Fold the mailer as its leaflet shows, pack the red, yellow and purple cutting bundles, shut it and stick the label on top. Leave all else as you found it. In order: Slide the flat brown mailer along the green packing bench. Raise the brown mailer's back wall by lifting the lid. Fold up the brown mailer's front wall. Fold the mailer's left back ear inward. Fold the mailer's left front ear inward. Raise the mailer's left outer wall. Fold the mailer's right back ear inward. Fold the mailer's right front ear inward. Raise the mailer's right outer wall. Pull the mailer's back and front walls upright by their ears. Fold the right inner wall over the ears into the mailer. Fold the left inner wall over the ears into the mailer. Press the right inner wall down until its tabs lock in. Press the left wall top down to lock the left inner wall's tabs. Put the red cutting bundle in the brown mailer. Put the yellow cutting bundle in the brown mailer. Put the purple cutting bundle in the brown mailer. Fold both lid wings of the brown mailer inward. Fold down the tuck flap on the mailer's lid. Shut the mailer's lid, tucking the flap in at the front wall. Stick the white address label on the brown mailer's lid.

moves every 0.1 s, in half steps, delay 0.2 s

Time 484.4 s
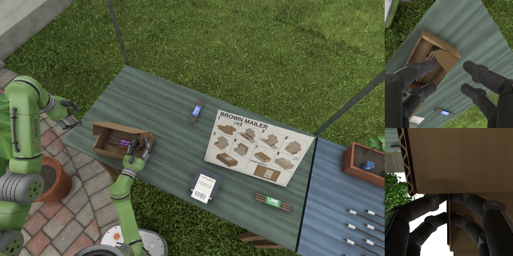C561 R451739362527507596404498527000t518493644i518506644m482506644r482494644e464722231 L388696372513597522478482596037t518527647i518474646m482474647r482526646e372678298

L592492506509530507500t500502500i500498500m500498500r500502500e541494510
L601514494507520507500t500501500e544506499
L604526487505514507500t500502500i500498500m500498500r500502500e545508495
L606530485503510506500t500501500e549508495
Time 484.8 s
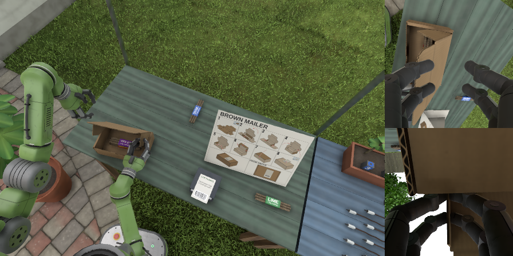C561 R451739362527507596404498527000t518493644i518505644m482506644r482494644e464722231 L406691377514596524508475596041t518529647i518472646m482472647r482528646e381676301

L606530485503510506500t500502500i500498500m500498500r500502500
L606530485503512506500m500498500
Ri500468477m500465473 L597530480504512504500
L549538451504506502500r500501500
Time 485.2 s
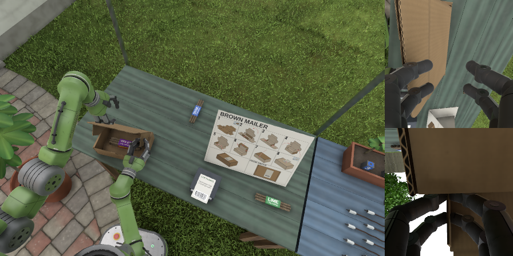C561 R451739362527507596404498527000t518493644i518505644m482506644r482494644e464722231 L429698374511596525518473595044t518531647i518470646m482470647r482530646e392677301

L502548424502502500500
L483570430
Rm500465475r500535474 L484588456498500500500t500502500i500496501m500496500r500502500
L495592493491500507500i500494501m500495500
